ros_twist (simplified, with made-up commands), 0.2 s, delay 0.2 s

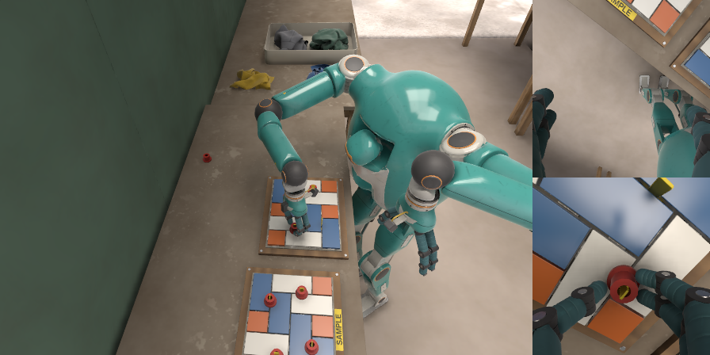R 427 35 52, 1 1 -100, -10 100 1, 28, tips 0 -23 146, 12 22 146, -12 23 147. L 322 346 285, 0 0 -100, 0 -100 0, 126, tips 0 75 145, 12 -74 147, -12 -74 147. Base. Camera 782 627 995, -29 -63 -72, -89 46 -5

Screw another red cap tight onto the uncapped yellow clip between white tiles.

right_twist: {linear: {x: 0.007, y: 0.002, z: 0.002}, angular: {x: -0.04, y: -0.02, z: 1.95}}
right_gripper: {position: 0.027}
right_thumb: {thumb_x: 0.000, thumb_y: 0.000, thumb_z: 0.000}
right_index: {index_x: 0.000, index_y: 0.000, index_z: 0.000}
right_middle: {middle_x: 0.000, middle_y: 0.000, middle_z: 0.000}
left_twist: {linear: {x: 0.000, y: 0.000, z: 0.000}, angular: {x: 0.00, y: 0.00, z: 0.00}}
left_gripper: {position: 0.126}
left_thumb: {thumb_x: 0.000, thumb_y: 0.000, thumb_z: 0.000}
left_index: {index_x: 0.000, index_y: 0.000, index_z: 0.000}
left_middle: {middle_x: 0.000, middle_y: 0.000, middle_z: 0.000}
cmd_vel: {linear: {x: 0.000, y: 0.000}, angular: {z: 0.00}}
